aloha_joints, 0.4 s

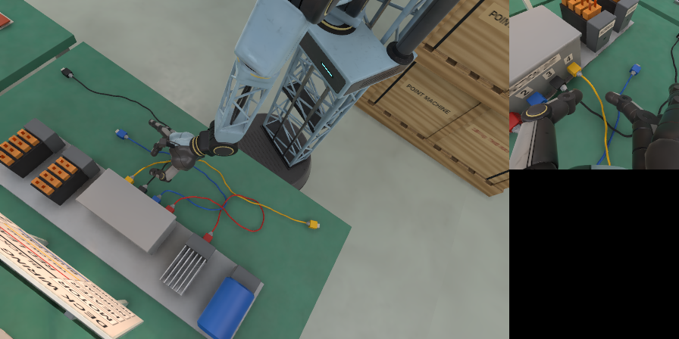R joints -27 58 -6 119 53 -40 86, 708 87 949, 62 -36 -70, -44 -90 7, 40, tips 0 -33 176, 30 124 157, 0 30 178, -30 124 158. Torso joints 731. Base. Camera 787 493 1825, -37 -25 -90, -84 50 21
[-0.476, 1.013, -0.112, 2.082, 0.925, -0.692, 1.493, 0.26, 0.000, -0.033, 0.176, 0.030, 0.124, 0.157, 0.000, 0.030, 0.178, -0.030, 0.124, 0.158, 0.731, 0.000, 0.000, 0.000]

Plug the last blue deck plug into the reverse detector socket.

[-0.473, 1.040, -0.172, 1.963, 1.369, -0.609, 1.301, 0.29, 0.000, -0.034, 0.176, 0.030, 0.124, 0.158, 0.000, 0.032, 0.178, -0.030, 0.124, 0.157, 0.731, 0.000, 0.000, 0.000]
